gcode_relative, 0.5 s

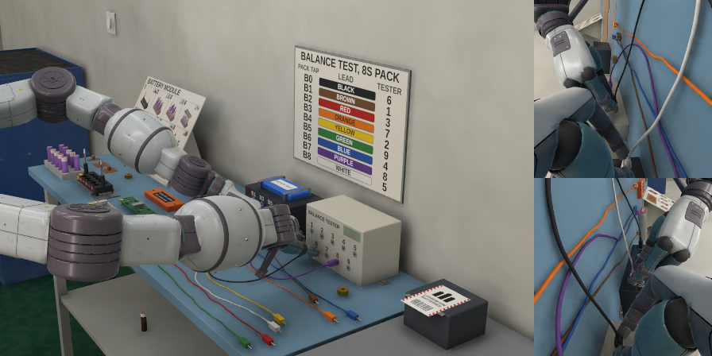R 949 -442 37, 82 -3 -58, 8 99 7, 1, tips 19 43 153, 24 74 154, 9 56 79. L 947 -300 38, 79 -6 -60, 1 100 -9, 1, tips 20 -44 152, 26 -75 155, 9 -56 78. Base. Camera -26 -1702 763, 53 78 -32, 83 -56 0

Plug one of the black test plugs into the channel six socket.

T1 G91 G1 X0.0 Y0.0 Z0.0 A0.0 B0.0 C0.0 S1.4
T1 M100 (thumb) 0.8 -0.9 -0.1
T2 G91 G1 X0.0 Y0.0 Z0.0 A0.0 B0.0 C0.0 S4.2
T2 M100 (thumb) 0.1 3.8 0.1
T2 M100 (index) -0.9 -0.3 0.0
T2 M100 (middle) 0.0 1.0 7.0
